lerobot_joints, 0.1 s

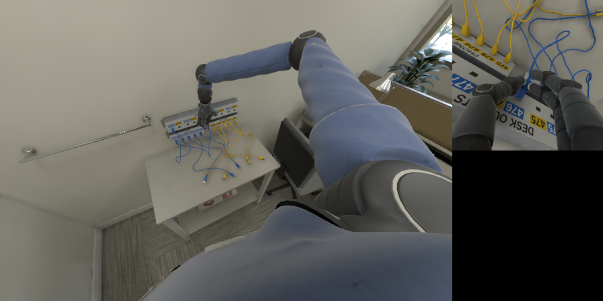R joints 93 39 -111 90 -64 -7 20, 886 -273 239, 21 0 -98, -49 86 -10, 9, tips 0 -17 177, 15 16 178, -15 15 178. Torso joints 894. Base. Head -27 51. Camera 127 -42 923, 56 -28 -78, -45 -89 0
{"j1.pos": 93.0, "j2.pos": 39.1, "j3.pos": -110.6, "j4.pos": 90.1, "j5.pos": -63.8, "j6.pos": -7.2, "j7.pos": 20.3, "grip.pos": 6, "thumb_x.pos": 0.0, "thumb_y.pos": -16.7, "thumb_z.pos": 176.6, "index_x.pos": 15.2, "index_y.pos": 15.7, "index_z.pos": 178.5, "middle_x.pos": -15.2, "middle_y.pos": 14.5, "middle_z.pos": 178.0, "t1.pos": 893.9, "forward.pos": 0.0, "left.pos": 0.0, "turn_left.pos": 0.0, "pan.pos": -26.9, "tilt.pos": 51.0}

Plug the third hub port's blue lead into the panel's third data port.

{"j1.pos": 93.1, "j2.pos": 39.0, "j3.pos": -110.5, "j4.pos": 90.0, "j5.pos": -63.8, "j6.pos": -7.2, "j7.pos": 20.3, "grip.pos": 1, "thumb_x.pos": 0.0, "thumb_y.pos": -12.2, "thumb_z.pos": 176.5, "index_x.pos": 15.2, "index_y.pos": 9.7, "index_z.pos": 178.5, "middle_x.pos": -15.2, "middle_y.pos": 9.6, "middle_z.pos": 177.9, "t1.pos": 893.9, "forward.pos": 0.0, "left.pos": 0.0, "turn_left.pos": 0.0, "pan.pos": -26.9, "tilt.pos": 51.0}
